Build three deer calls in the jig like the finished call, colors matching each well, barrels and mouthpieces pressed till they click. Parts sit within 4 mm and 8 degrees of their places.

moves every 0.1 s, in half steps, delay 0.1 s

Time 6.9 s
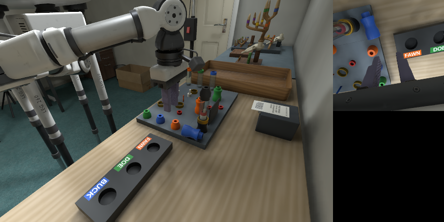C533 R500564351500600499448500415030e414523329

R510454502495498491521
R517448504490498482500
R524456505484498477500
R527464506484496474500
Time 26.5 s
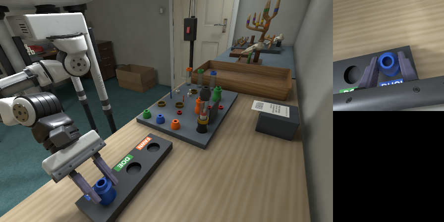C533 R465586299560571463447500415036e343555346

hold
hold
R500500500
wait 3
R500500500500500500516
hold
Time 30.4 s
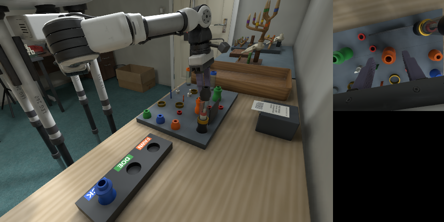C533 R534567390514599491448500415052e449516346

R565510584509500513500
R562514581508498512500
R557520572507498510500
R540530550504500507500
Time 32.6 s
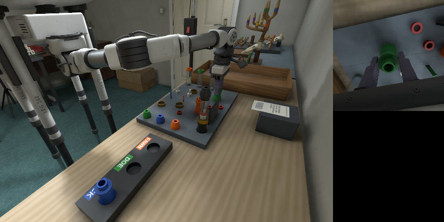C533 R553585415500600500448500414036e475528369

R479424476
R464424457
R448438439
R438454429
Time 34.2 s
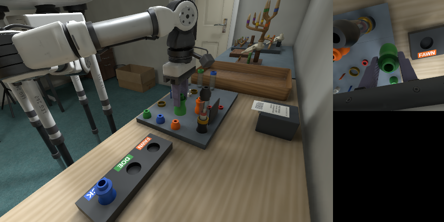C533 R506565358501600500448500414036e419520331

R431510417
R431512417
R431516417
R430520420
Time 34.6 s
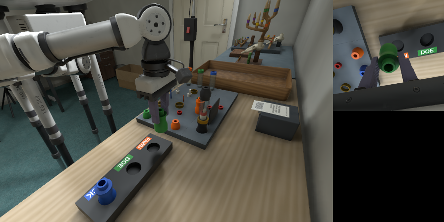C533 R491567340501600500448500414036e401524328

R434528424
R441536432
R461540454
R480538475
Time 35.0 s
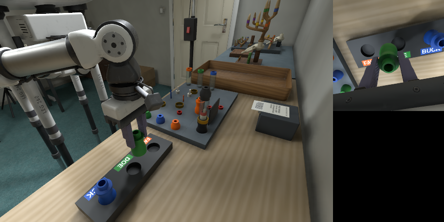C533 R477573323500600500448500414036e387529328

R493524490
hold
hold
hold
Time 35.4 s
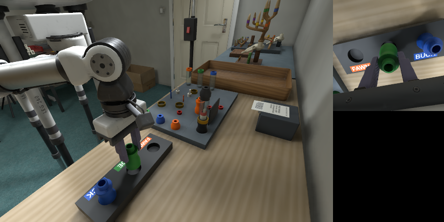C533 R475579320500600500448500414036e384532328

R500502500
R499508501
R499510501
R500510500
R500512500
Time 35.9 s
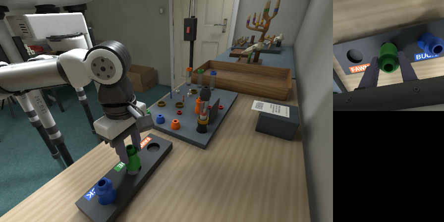C533 R474580320500600500448500414036e384532328

R499512501
R497510500
R499508499
R500508500
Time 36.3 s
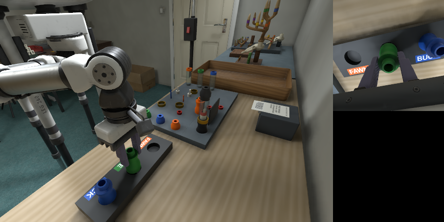C533 R474583320500600500448500414036e384534327

R500510500
R500512500
R500512500
R500510500
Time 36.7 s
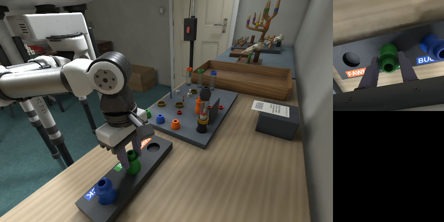C533 R474585320500600500448500414036e383535327

R500510500
R500508500
R500506500
hold
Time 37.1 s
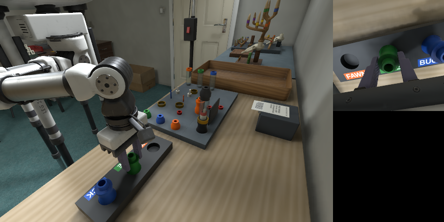C533 R474587320500600500448500414036e383536327

hold
R500502500500500500516
hold
hold
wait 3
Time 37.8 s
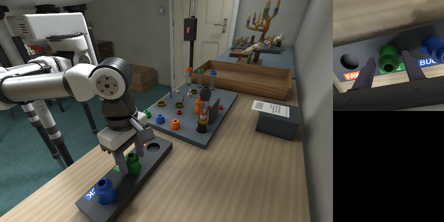C533 R474587320500600500448500414052e383536327

R500500500
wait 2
R501472501
R505444506
R519434524
R537442544
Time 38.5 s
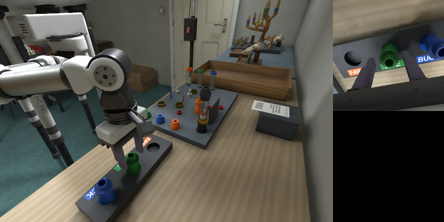C533 R475581320500600500448500415052e384533327

R553456565
R563466578
R568478584
R571484584
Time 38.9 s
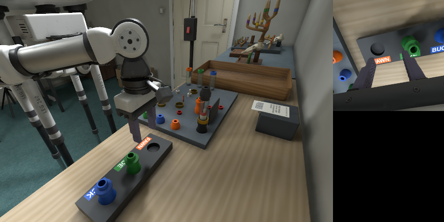C533 R485571333500600500448500415052e395526327

R571488584
R569492586
R571494587
R571494587
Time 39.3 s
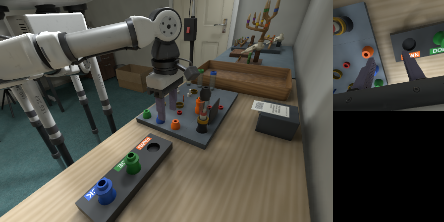C533 R499568352500600499448500415052e412523329

R569494586
R569496586
R569498586501502499500
R568504584
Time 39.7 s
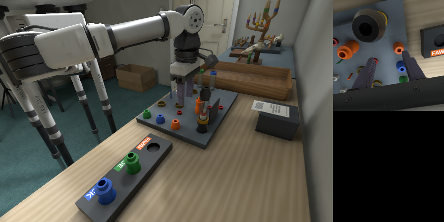C533 R514567371500600500448499415052e431520335

R564512577
R555522566
R535532544
R516538521
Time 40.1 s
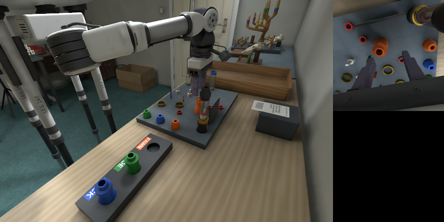C533 R527570388500600500447500415052e448521344

R505526506
hold
hold
hold
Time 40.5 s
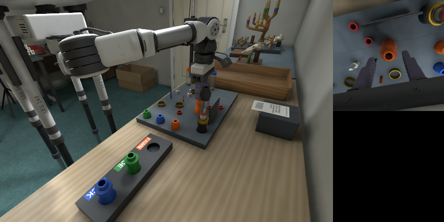C533 R530575390500600500447500415052e451523345

R499520499
R500540497
R501546499
R500538500500500500479
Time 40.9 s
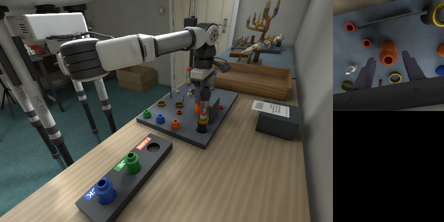C533 R530580390500600500447500415052e451525344

R500522500
R500508500
R500502500
hold
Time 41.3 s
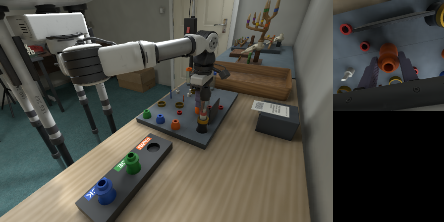C533 R530584390500600500447500415036e451528344

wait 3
R500474500500500500490
R499444499
R496428496
R491432490
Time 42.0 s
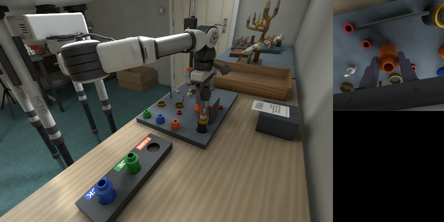C533 R529579390500600500447500415036e450525344

R472450469
R453470448
R438490432
R433500423
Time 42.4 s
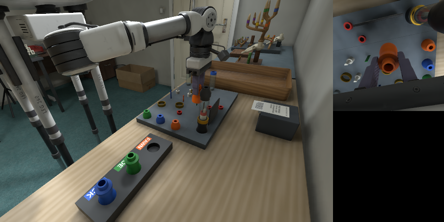C533 R524568384501600500447500415035e443520341

R430508420
R429510421
R430512423
R432512422
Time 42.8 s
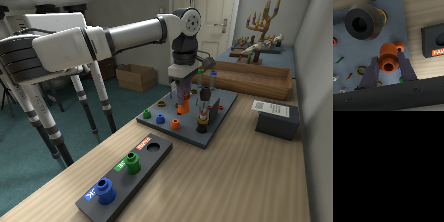C533 R509569367501600500447501415035e425522332

R432516422
R430520423
R434528427
R442534433
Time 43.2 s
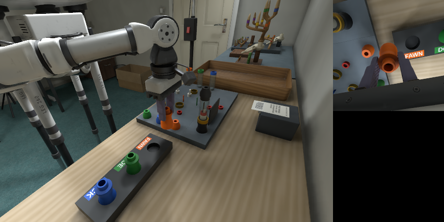C533 R495572350501600500448501415035e407526328

R461540457
R480540478
R492524491
R497508497
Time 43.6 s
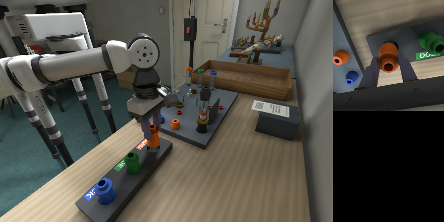C533 R486581340501600500447501415035e396531326

hold
hold
R501502501
R500504500
R500506500
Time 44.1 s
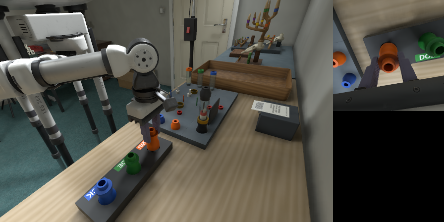C533 R486582339500600500447500415035e396532326

R500508500
R500510500
R500510500
R500510500
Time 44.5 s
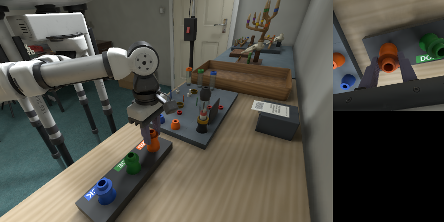C533 R486584339500600500447500415035e395533326

R500512500
R500512500
R500510500
R500506500
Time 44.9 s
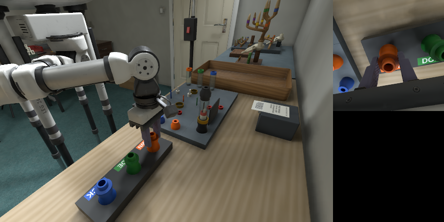C533 R486586339500600500447500415035e395534326

R500504500
hold
hold
R500502500500500500517
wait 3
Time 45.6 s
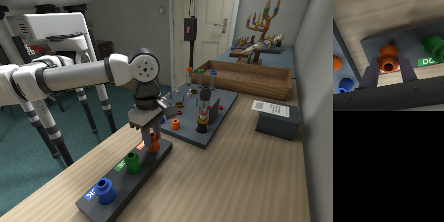C533 R486587339500600500447500415035e395534326

R500502500
hold
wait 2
R500474500
R501448501
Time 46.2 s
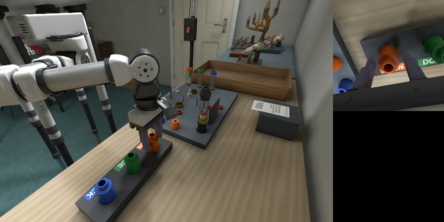C533 R486587339500600500447500415052e395534326

R509440513
R520450528500500500480
R536466551
R549478572
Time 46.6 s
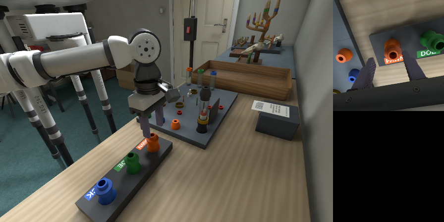C533 R488576342500600500447500415052e398528327

R557486584
R559492587
R561498588
R559500587
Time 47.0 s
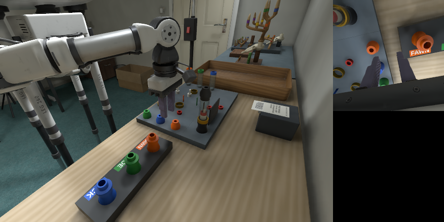C533 R499573359500600500447500415032e413525329

R559500587
R558502588
R558502588
R559502587
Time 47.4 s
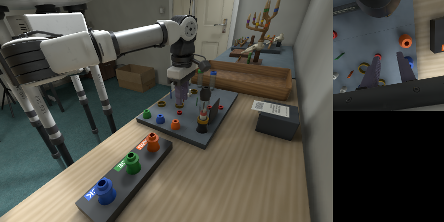C533 R511573378500600500447500415032e432523334

R559502587
R559506587
R559508587
R558510585
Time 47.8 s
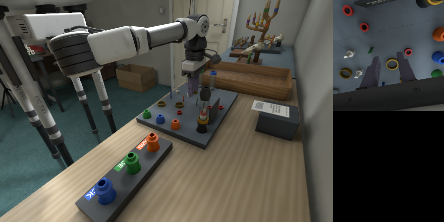C533 R524574397500600500447500415032e450522344

R554518581500502500500
R547526570
R533532548
R517534525
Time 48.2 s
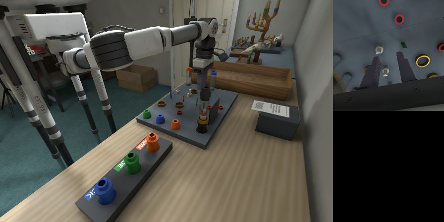C533 R535577414499600500447499415032e465524357

R507524507
hold
R500500500
hold
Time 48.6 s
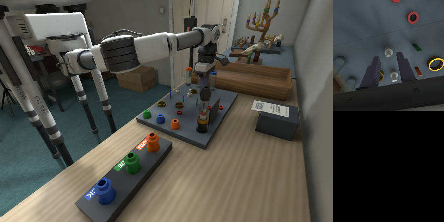C533 R537582418500600500447500415032e467526359

R500504500
R500524500
R499548501
R499554501
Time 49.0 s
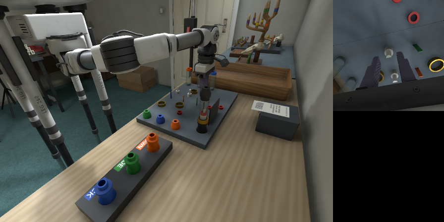C533 R537584418500600500447500415032e467527359

R499546499
R500524500
R500508500
hold
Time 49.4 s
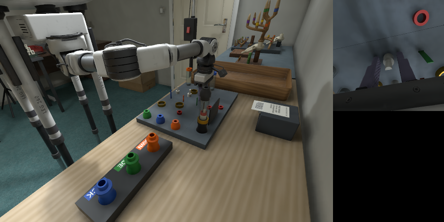C533 R537593418500600500447500415032e468532358

R500500500500500500483
hold
R500502500
hold
hold
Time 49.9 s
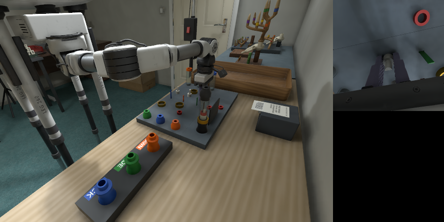C533 R537594418500600500447500415019e468532358

hold
R500500500500500500495
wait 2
R500472500
R497440497
R487422480
R474422459
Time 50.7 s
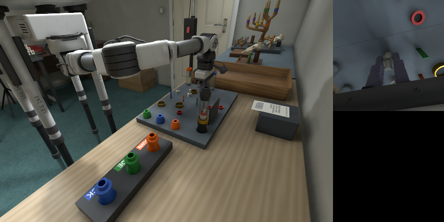C533 R537588418500600500447500415019e467529359

R459436437
R446450422
R441464413
R439472409
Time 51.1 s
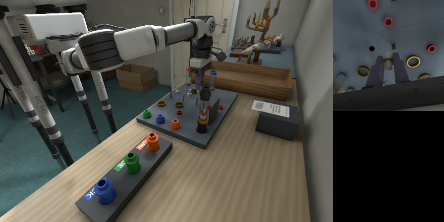C533 R529574405500600500447500415019e456522350

R439482409501498501500
R439486409
R438490408
R438494405
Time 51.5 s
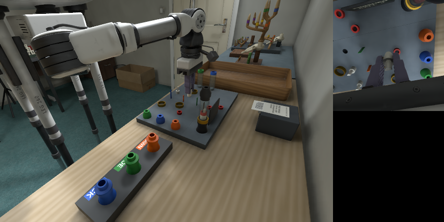C533 R516569385500600501447501415019e438521338

R440496406
R438498408
R438498408
R438498408
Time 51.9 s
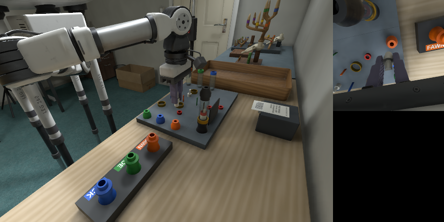C533 R503568365500600501447501415019e420522331

R438498408
R440498406499498501500
R440498406
R438498408
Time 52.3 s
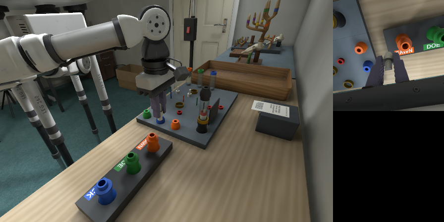C533 R490567345500600501448501415019e402525328

R438500408
R437502406
R438506408
R439508409
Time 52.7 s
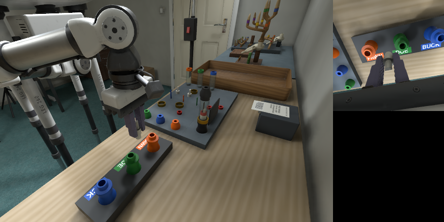C533 R477567324500600501448500414019e388528328

R441512411
R446518417
R460526441
R479532468
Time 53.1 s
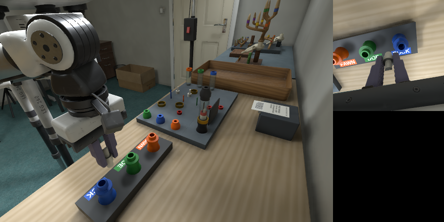C533 R465570305500600501448501414019e379530329

R491522487
R499508496500500500500
R500500500
hold
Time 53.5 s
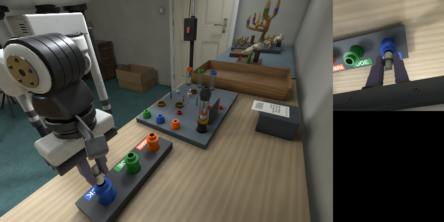C533 R462574301500600501448500414019e377533329

hold
R503502500
R504504499
R503508500
R500508500
R500510500
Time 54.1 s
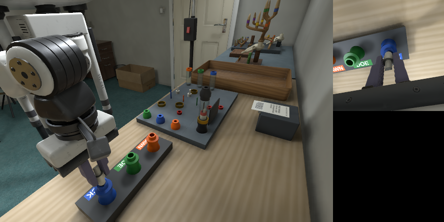C533 R463575301500600501448500414019e378533329

R500512500
R500512500
R500512500
R500512500
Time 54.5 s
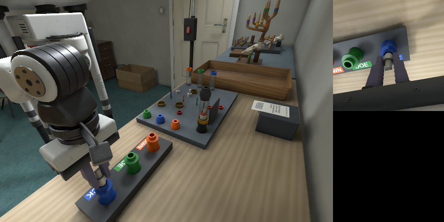C533 R463577301500600501448500414019e378534329

R500510500
R500506500
hold
hold
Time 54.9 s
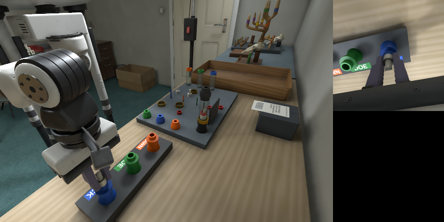C533 R463579301500600501448500414019e377535329

R501502499500500500513
hold
hold
hold
hold
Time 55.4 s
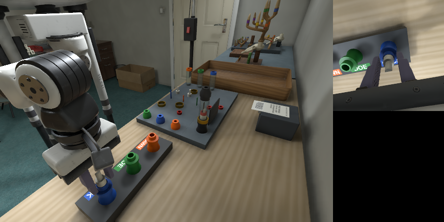C533 R463580301500600501448500414032e377535329

hold
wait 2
R500472500
R500446503
R504438513
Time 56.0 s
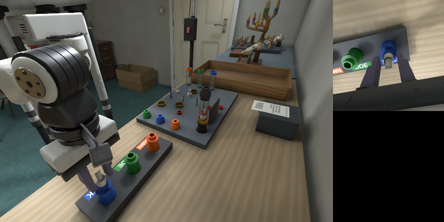C533 R463576301500600500448500414032e378534329

R509448527e507462505
R520466552e505446509
R529480579e505452509
R533490597e511472503
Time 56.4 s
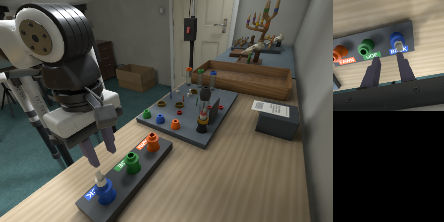C533 R466566309499600500448500414032e379525330

R537498601e518486500
R537502601
R537504604
R537504604500502500500
